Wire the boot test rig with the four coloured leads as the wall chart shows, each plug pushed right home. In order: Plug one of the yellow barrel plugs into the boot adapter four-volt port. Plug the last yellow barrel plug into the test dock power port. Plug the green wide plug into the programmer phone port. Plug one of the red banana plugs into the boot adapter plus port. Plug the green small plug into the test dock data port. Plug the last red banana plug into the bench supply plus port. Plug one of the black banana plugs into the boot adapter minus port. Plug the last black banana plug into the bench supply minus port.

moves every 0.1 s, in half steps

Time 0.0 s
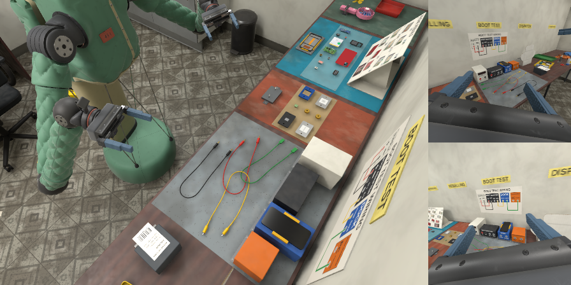C557 R449655362596508472473489404110e329756375 L509675505534513407408525470110e472754645

R498496502 L498498502
R498494502 L498494502
R498486502e504490499 L498486502e502490498
R498476502e502478502 L498476502e500480498
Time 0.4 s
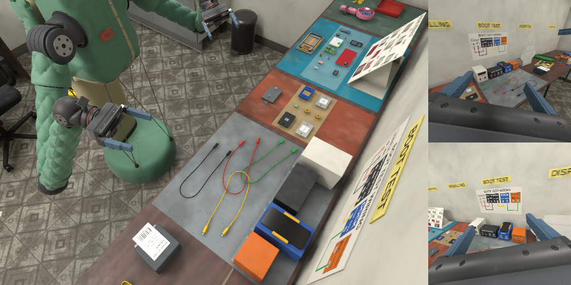C557 R449653361596508472473489404110e330755375 L509673505534513407408525470110e473753645

R496464503e502468502 L499466504e498468498
R497456505e504460499 L499458504e500462498
R499448504e505452495 L498450502e505456495
R500442502e508446489 L498442502e511452492
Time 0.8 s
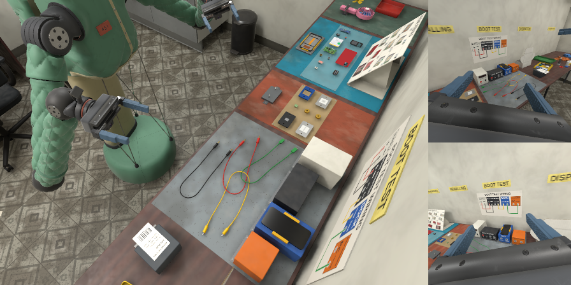C557 R449644362596508472473489404110e330747375 L509664505534513407408525470110e473745645

R498444502e507450493 L498444502e509452495
R498454502e504458499 L498454502e502458498
R498456502e502458502 L498456502e500458498
R498454502e502458500 L499456504e500458498
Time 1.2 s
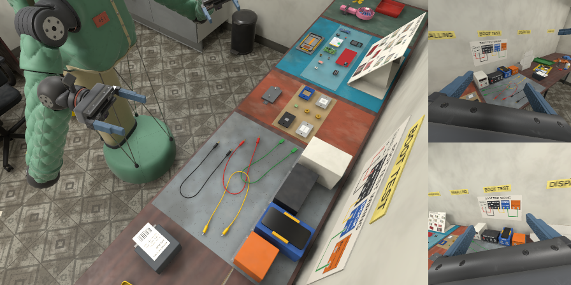C557 R449634361596508472473489404110e330737374 L509654505534513407408525470110e474735644

R497452505e504456499 L499454504e502458498
R499452504e506456497 L498454502e501458496
R498456502e504458501 L498456502e500458498
R498456502e504460501 L498458502e500460498
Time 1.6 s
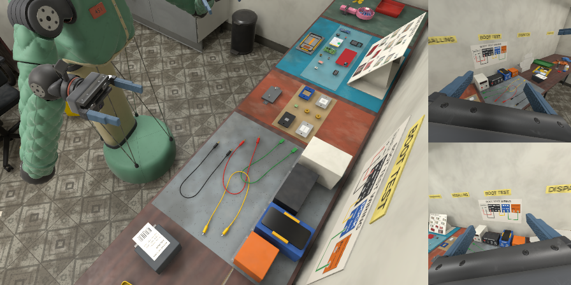C557 R449625361596508472473489404110e330728374 L509645505534513407408525470110e474726644

R498454502e504458499 L499454504e502458498
R498452502e504456497 L499452504e503458495
R499454504e504458499 L498454502e501458496
R497452505e504456499 L498454502e501458496
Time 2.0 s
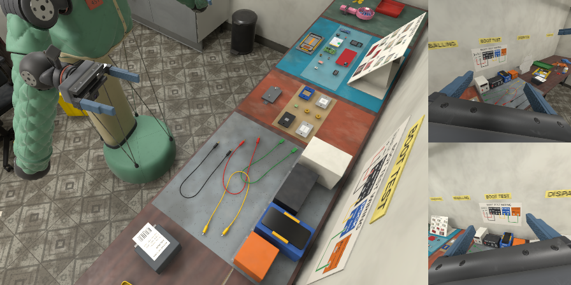C557 R449615362596508472473489404110e330718374 L509635505534513407408525470110e474717644

R496452503e504456499 L498454502e502456498
R498456502e504458499 L497456505e500458498
R498456502e504458499 L497458505e500460498
R499456504e504458499 L498456502e501460496
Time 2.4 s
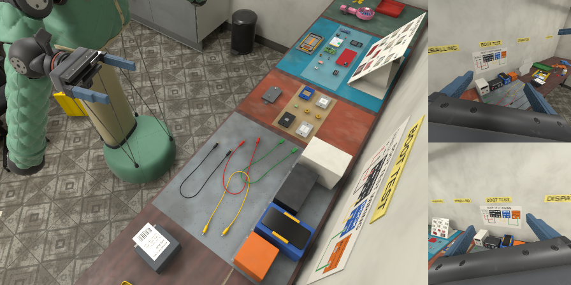C557 R449606361596508472473489404110e330709374 L509626505534513407408525470110e474707645

R499458504e502460502 L498458502e500460498
R498464502e501466508 L499466504e492464501
R496474503e501476508 L499476504e492474501
R497484505e503486504 L498486502e498486498
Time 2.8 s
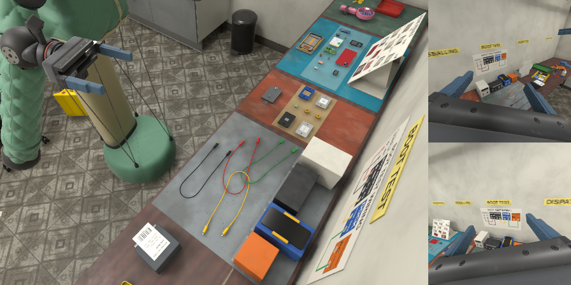C557 R449600361596508472473489404110e329702375 L509620505534513407408525470110e472700645

L498494502
R500496502
hold
hold
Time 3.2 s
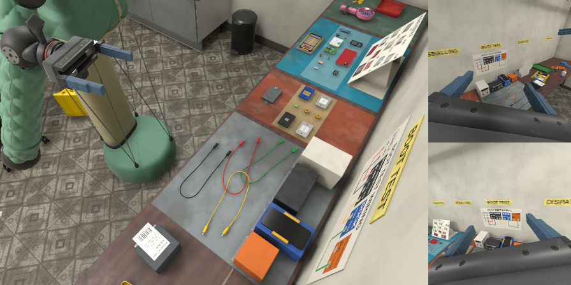C557 R449600361596508472473489404110e329702375 L509620505534513407408525470110e472699645

hold
B502499500
B506496498
B511493497
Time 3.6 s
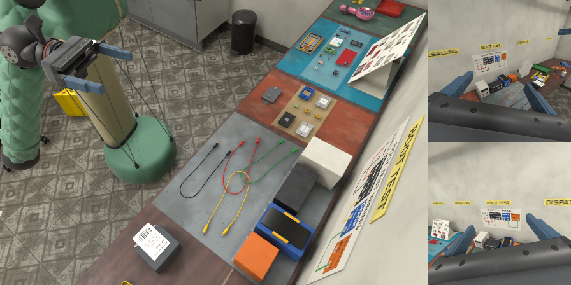C557 R449599360596508472473489404110e330701374 L510619504534513407408525470110e473699644

B517489496
B523485494
B528482492
B532480491
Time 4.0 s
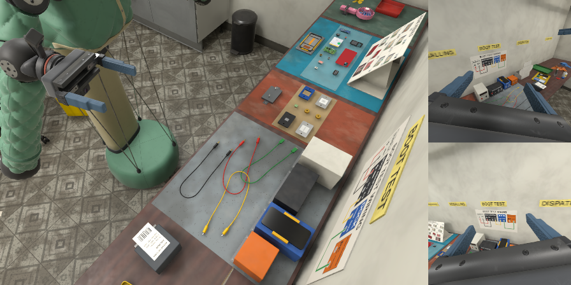C557 R453600347595508470471489405110e333701365 L517620489532513406407525472110e481699632

B536477491
B538475490
B540473489
B541473489
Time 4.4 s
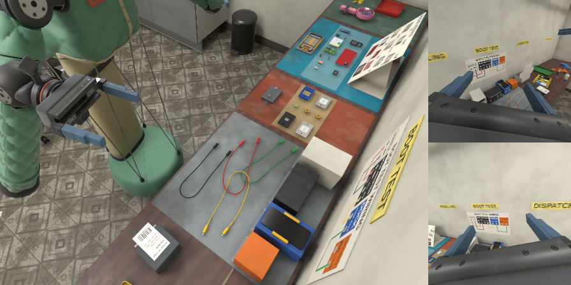C557 R457600328594508467468489406110e338701350 L525620468529513405406525475110e494699612

B543472489
B542473489
B541473489
B538475489
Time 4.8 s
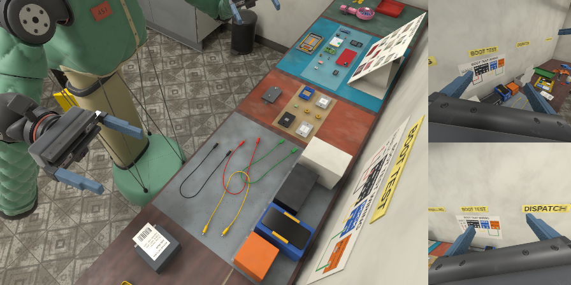C557 R462600306593508464465489407110e343701332 L534620443526513404406525478110e508699589

B535477490
B532479491
B528482493
B522486494
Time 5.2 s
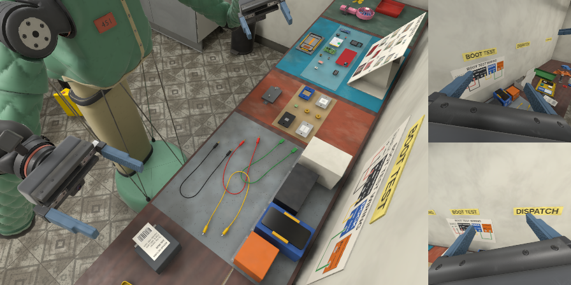C557 R464600290592508462463489408110e346701318 L540620426523513404405525480110e518699572

B517490495
B511493497
hold
hold
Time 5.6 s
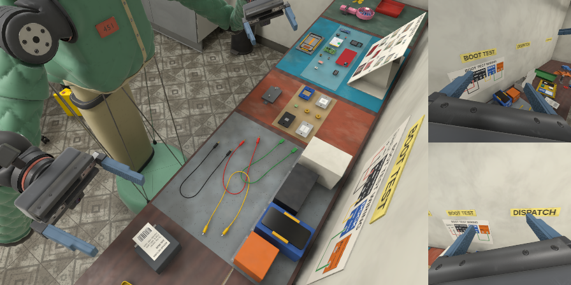C557 R465600286592508461462489408110e348701313 L542620421523513404405525481110e521699565

hold
hold
hold
R502500498 L496502486500500500460
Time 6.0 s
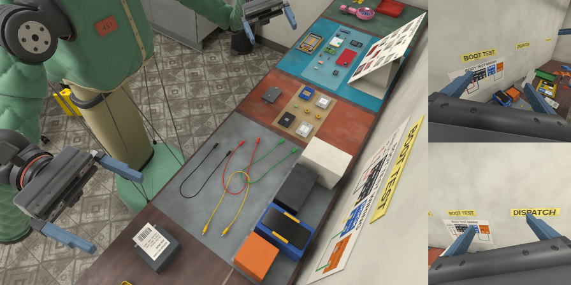C557 R465600286592508461462489408110e348701314 L541620421523513404405525481110e521699565

L486508472500502502460
L472524452503506504460
L464544435507510505460
L462562421509512509460
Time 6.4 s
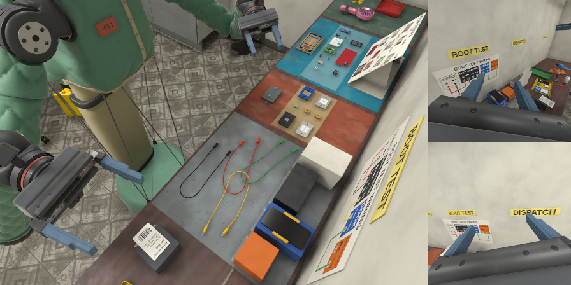C557 R465600286592508461462489408110e348701314 L536627409517517403403522487053e522704555

L463576417509514509468
L463586417511516508500
L466590420513518508500
L466590424513518506500
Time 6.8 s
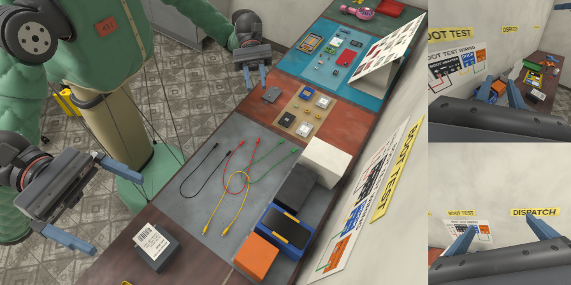C557 R465600286592508461462489408110e348701314 L528646390504526404401517500032e520710542

R499496506 L468592426513518504500
L471592428513518504500
L471594428513518504500
L471596430512518502500
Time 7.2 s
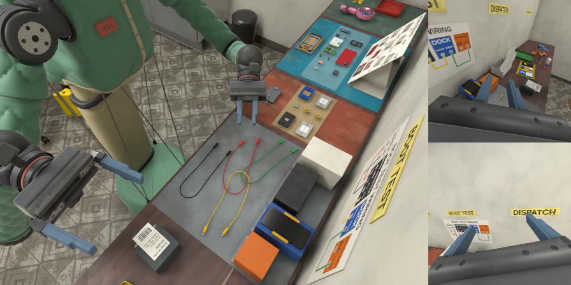C557 R464600286592508461462489408110e348701314 L522667373491535407402513515032e519713533

L473600429512518502500
L473598431514518500500
L476596433514518500500
L476596437514518500500
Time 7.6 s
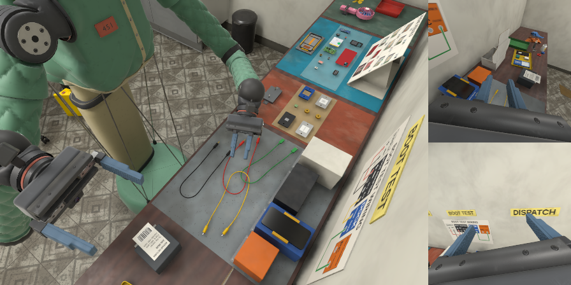C557 R465600286592508461462489408110e348701314 L517689357478544413405510529032e519715522

L476602437514518500500
L478600439514518500500
L478604439514518500500
L481604440514518500500
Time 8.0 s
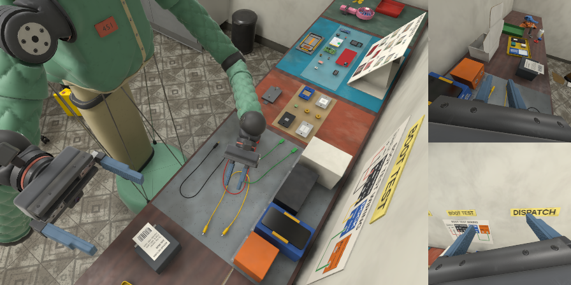C557 R465600286592508461462489408110e348701313 L512711343467552422410507543032e519715510

L481604442514520500500
L484606446516520500500
L489606451516518498500e490498421
L492598461512514498500
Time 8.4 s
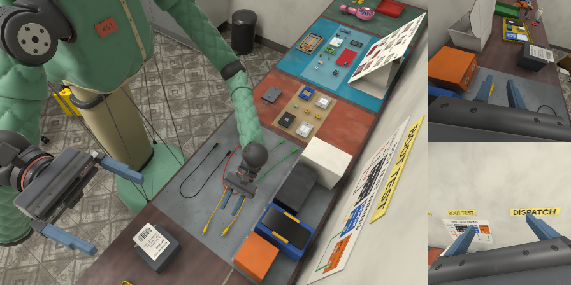C557 R465600286592508461462489408110e348701313 L509735331456561433417501556032e519715495

L495586470508510499500
L499560482506506499500
L501538494
L500516500
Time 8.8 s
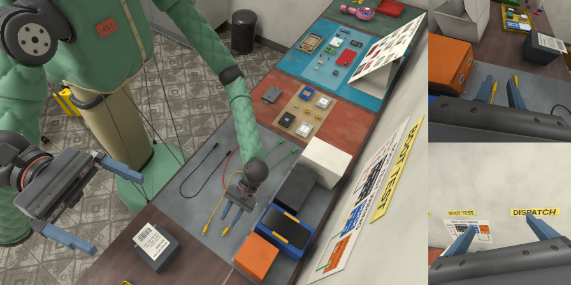C557 R465600286592508461462489408110e348701313 L509747327454563437419500559032e516715488

L500504502
hold
hold
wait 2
L499494504
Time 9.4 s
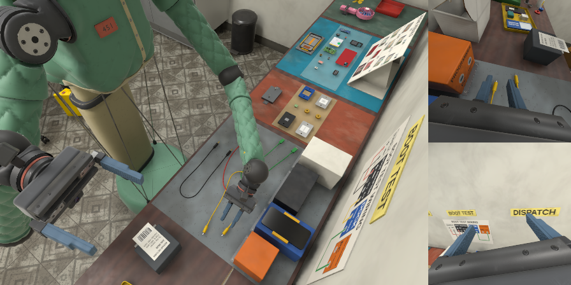C557 R464600286592508461462489408110e348701313 L509748327454563437419500559032e516715487

hold
L499494504
hold
hold
hold
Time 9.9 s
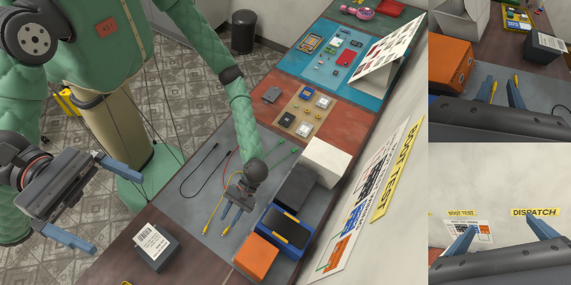C557 R464600286592508461462489408110e348701313 L509747327454563437419500559032e516715488

L498508500500504500500
L498522498500510500500
L497534494498514500500
L497542494498514500500
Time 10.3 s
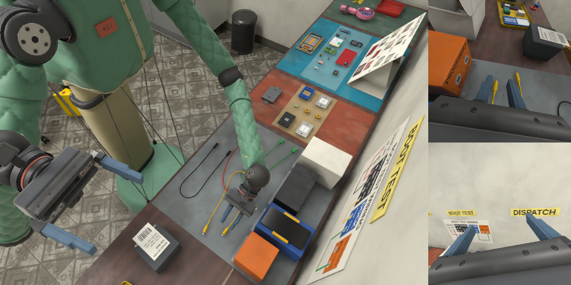C557 R464600286592508461462489408110e348701313 L509753326450562440424500565032e516715485

L497542494500510500500
L497532494
L500516498
hold
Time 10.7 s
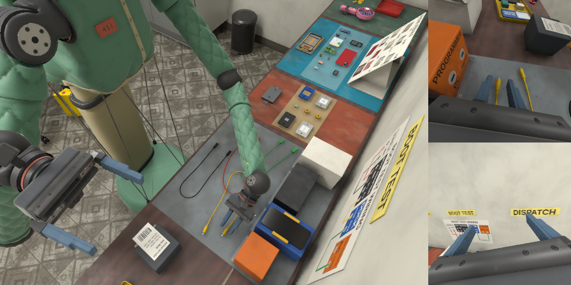C557 R465600286592508461462489408110e348701313 L509759325448563442426500567032e514715481

hold
hold
L496504501500496498500
L494514499500492498500
L496522501
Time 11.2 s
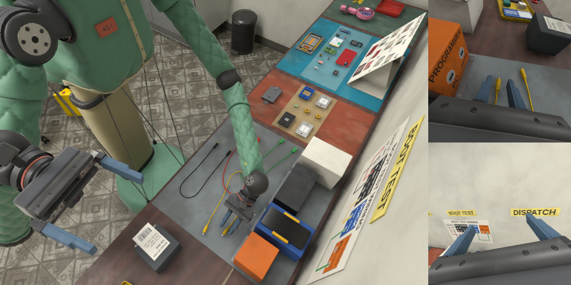C557 R465600286592508461462489408110e348701313 L508761324450563441424500565032e513716482

L498524502
L498516502500498500500
hold
hold
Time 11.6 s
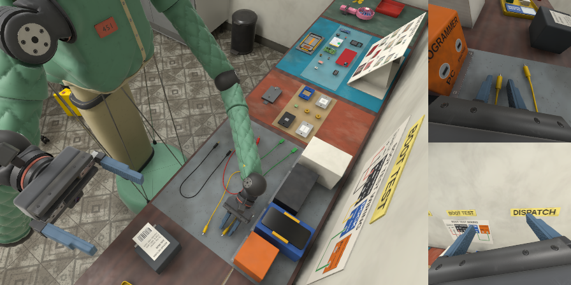C557 R465600286592508461462489408110e348701313 L508765324451563440423500564032e512717482

hold
L500496502500500500468
hold
hold
hold
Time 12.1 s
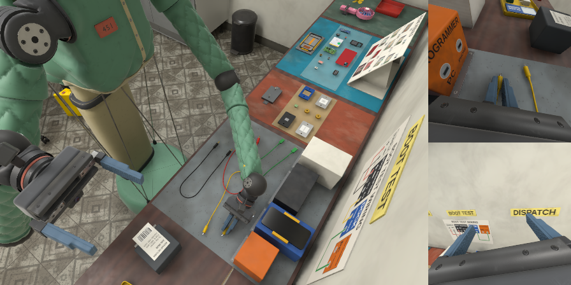C557 R464600286592508461462489408110e348701313 L508765324451563440423500564010e512717482

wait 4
Le506492489
L498496502e531474489
Le553456490
Le559450489
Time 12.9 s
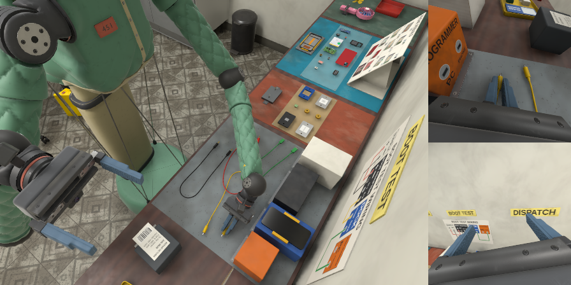C557 R464600286592508461462489408110e348701313 L508765324451563440423500564010e518712482

Le556448485
Le554448482
Le552446480
Le545446477
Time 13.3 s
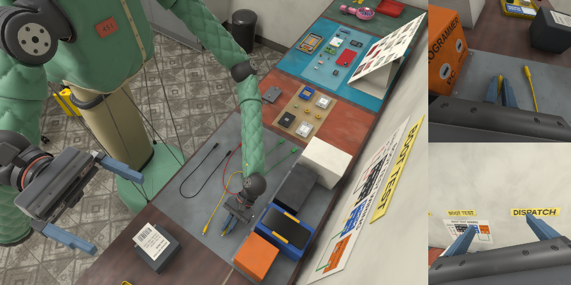C557 R465600286592508461462489408110e348701313 L508765324451563440423500564010e531701481

Le540446474
Le536446472
Le534448471
Le529448467
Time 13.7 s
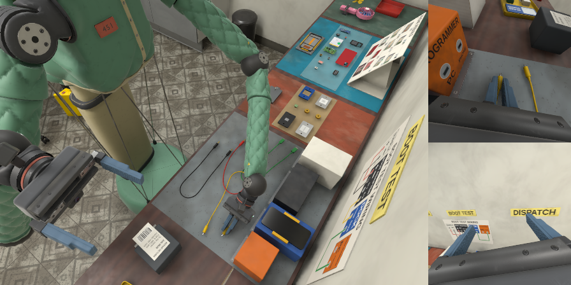C557 R464600286592508461462489408110e348701313 L508765324451563440423500563010e540689477

Le525450466
Le521452466
Le519454465
L495488507e514462474
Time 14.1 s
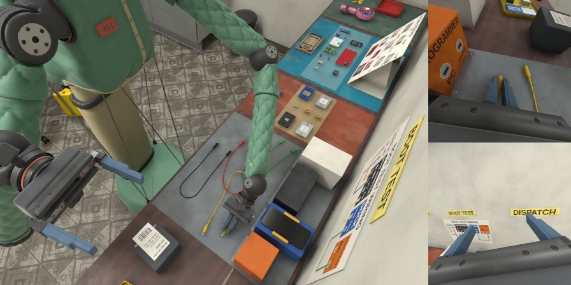C557 R465600286592508461462489408110e348701313 L508765324451563440423500564010e547677472

L490478514e513474490
L484458527496496501500e521474515
L478436542490490503500
L483430547481478509500
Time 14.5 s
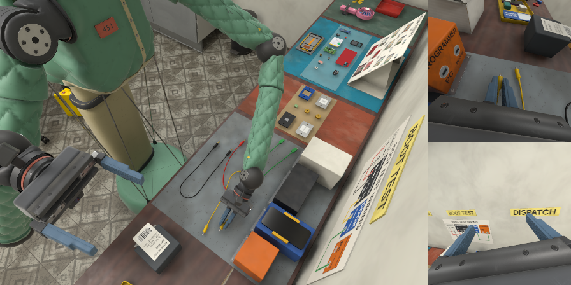C557 R465600286592508461462489408110e348701313 L505757329453561436420502561010e553668476

L491438544468466515500
L502450538460458516500
L509458533457456513500
L513464532455454509500e454602596
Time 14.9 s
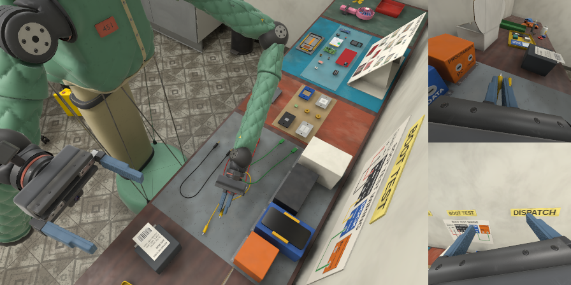C557 R464600286592508461462489408110e347701314 L505746337469537412407505535010e556670494

L517466534455452507500
L525468545456450505500
L534470551456450503500
L538478553464452503500
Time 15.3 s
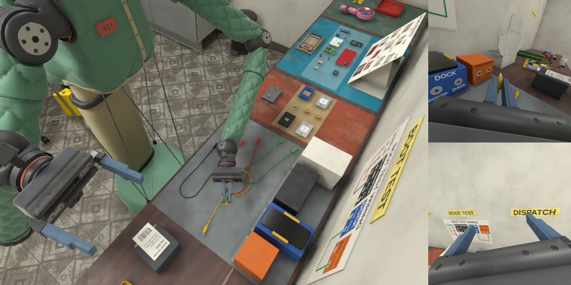C557 R464600286592508461462489408110e347701314 L511740346501507400400508499010e544691514

L540486551476456504500
L543494546489460506500
L545500542499466506500
L544506538510468511500
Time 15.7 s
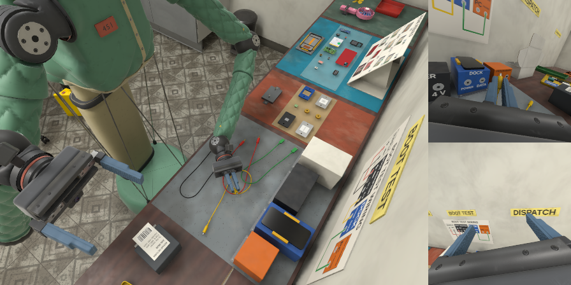C557 R464600286592508461462489408110e348701314 L519738356530498405405502470010e535700524

L544510534516470514500e500498510
L548514533525470518500e512488500
L549518531532468521500e519482491
L553524526536466525500e523480476
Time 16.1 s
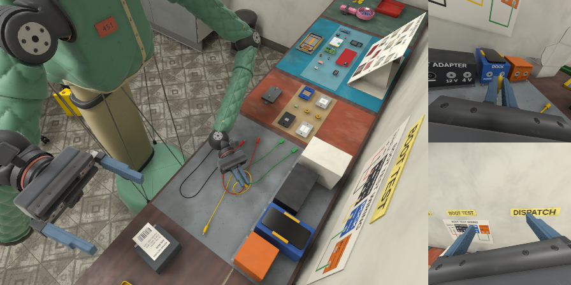C557 R465600286592508461462489408110e348701314 L530742362549518415414498450010e537698526

L554528522539462528500e524478460
L557532516539462530500e520480448
L556534510539464530500
L555532500530468526500
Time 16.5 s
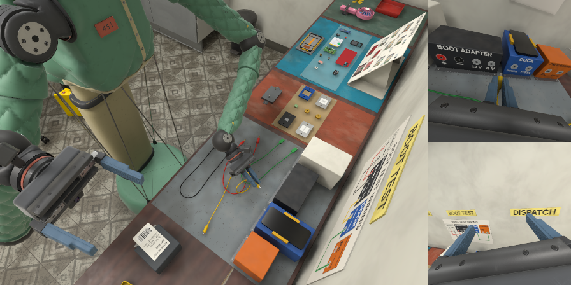C557 R465600286592508461462489408110e348701314 L542749365561551440431498428010e541694518

L547528491521476519500
L539522488512486510500
L529514490507494505500
L517508493502498502500
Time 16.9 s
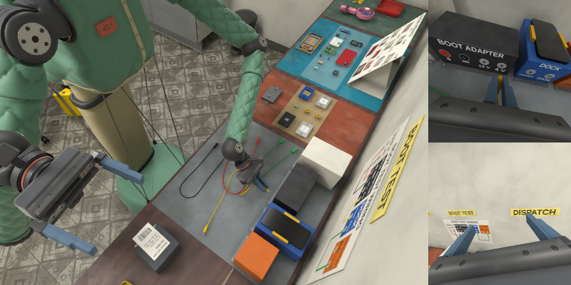C557 R465600286592508461462489408110e348701314 L550755363562563453440500420010e541694510

hold
hold
hold
L504496497
